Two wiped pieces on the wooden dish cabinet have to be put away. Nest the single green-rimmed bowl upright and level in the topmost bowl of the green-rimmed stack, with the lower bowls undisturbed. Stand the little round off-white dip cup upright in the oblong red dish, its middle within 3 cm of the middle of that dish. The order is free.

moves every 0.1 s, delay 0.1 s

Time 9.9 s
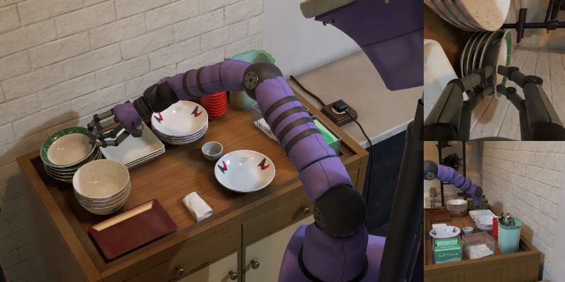C541 R413821625414546476458411482004t519492645i518512646m482511646r482490646e528755597

Rt500495501r500494500
Rr500496500
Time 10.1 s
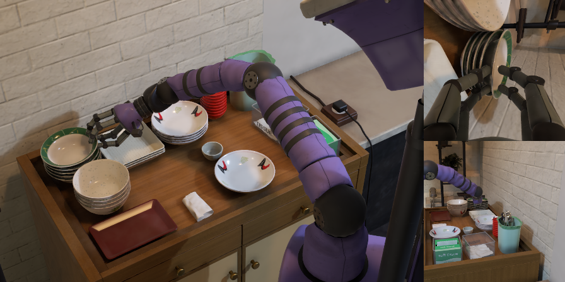C541 R413821625414546476458411482012t519486646i518514647m482514646r482485646e528755597

hold
Rt500499501
Rt499499501r500498501
hold
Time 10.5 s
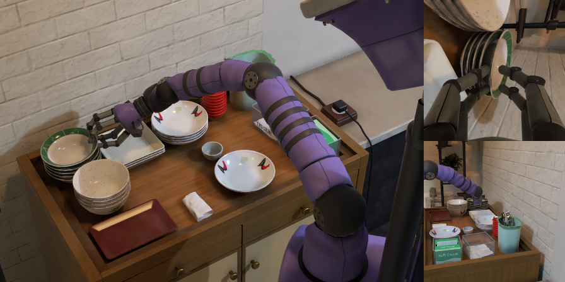C541 R413821625414546476458411482013t519486647i518515647m482515646r482484646e528755597

Rt499498500
R502500500t500495500i500503500m500503500r500495501
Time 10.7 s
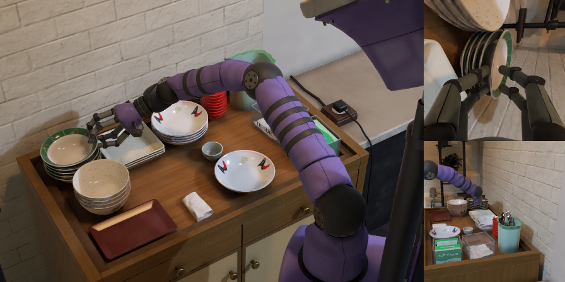C541 R413821625415546476458411482013t518486647i518515647m482515646r482484646e528755597

R505498501t500494500
R508498502t500494500r500495501
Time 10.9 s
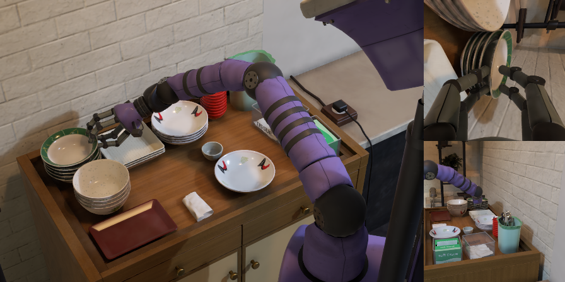C541 R414821625414546476458411482014t518485646i518515647m482515646r482483646e528754597

R509500503r500498500
R506505502t501498501r500502500
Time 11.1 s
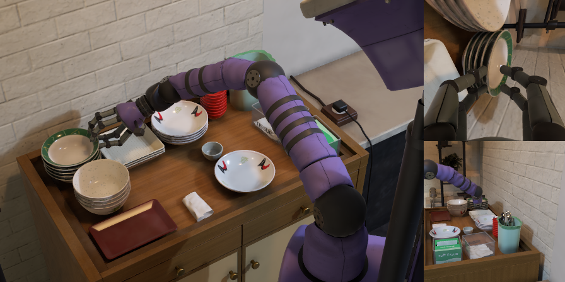C541 R415820625415546476457411482020t518481646i518517647m482517646r482480647e529754597

R501511500t501502500
R499513499e495506500
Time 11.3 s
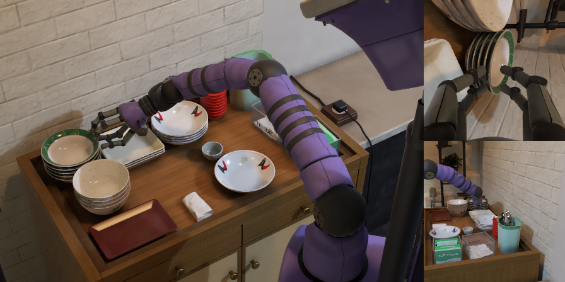C541 R417822626415546476458411482022t518479647i518518647m482518646r482480647e530755598

R500508500t500502500e496503499
R504498502t500495500i500507500m500507500r500494499e502498500
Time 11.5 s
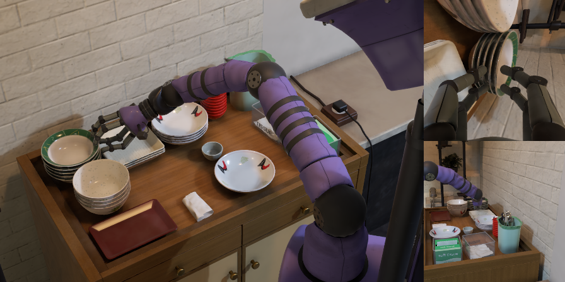C541 R417825626415546476457411482021t519481647i518518647m482518646r482481647e529756598

R510489503t500489500i500513500m500512500r500489500e508491500
R513482503501500496500t500484500i500517500m500516500r500484500e505479494
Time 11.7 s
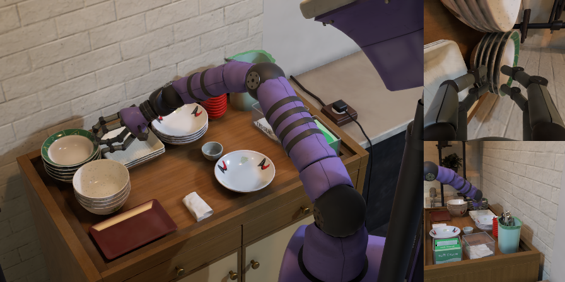C541 R418824626414546476458411482027t519478647i518521647m482521646r482479647e531754598

R511478503502500490500t500486500i500515500m500515500r500486500e494472486
R506478502503500486500i500509500
